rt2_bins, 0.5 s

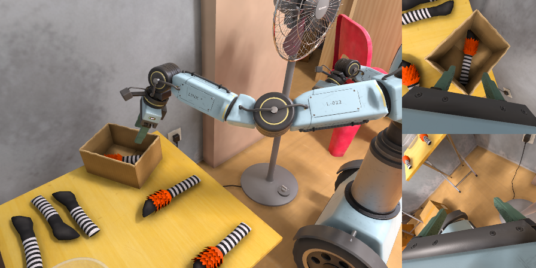R 321 -25 35, 25 71 -66, 78 -55 -30, 110. L 628 573 140, 37 29 -88, 74 -66 9, 62. Camera 17 991 697, 51 -59 -62, -77 -64 -2

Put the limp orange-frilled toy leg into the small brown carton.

0 128 128 128 128 128 128 0 100 121 159 129 127 128 20
